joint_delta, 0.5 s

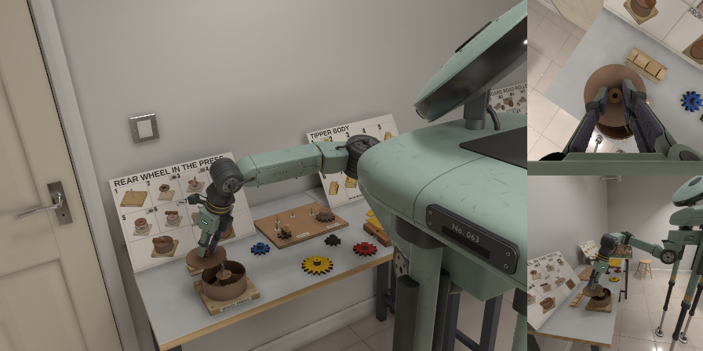R joints 20 107 -83 107 -91 76 54, 683 337 142, 33 24 -91, 59 -80 0, 23. Torso joints 619. Base. Camera -300 536 743, 86 -34 -38, -40 -91 -8

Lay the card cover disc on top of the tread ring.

R562506525584513505528495 B500500500
